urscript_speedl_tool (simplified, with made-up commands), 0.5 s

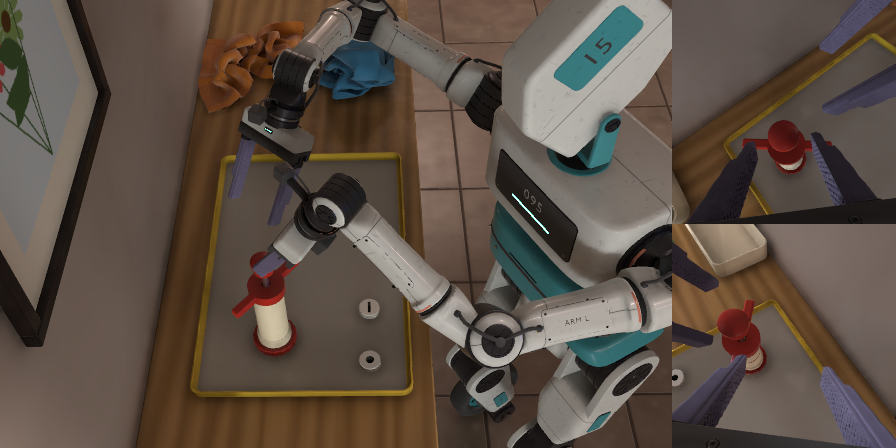R -188 1118 967, -33 87 -37, -75 0 66, 89. L -148 1111 851, -46 84 29, 52 0 85, 64. Base. Camera 1410, -3 77 63, 100 4 0

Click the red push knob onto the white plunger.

right: speedl(in_tool([0.000, 0.000, 0.000, 0.00, 0.00, 0.00]), a=5)
right: rq_move(79)
left: speedl(in_tool([-0.061, 0.001, -0.130, 0.01, -0.01, 0.00]), a=5)
left: rq_move(127)
set_base([0.000, 0.000, 0.000])
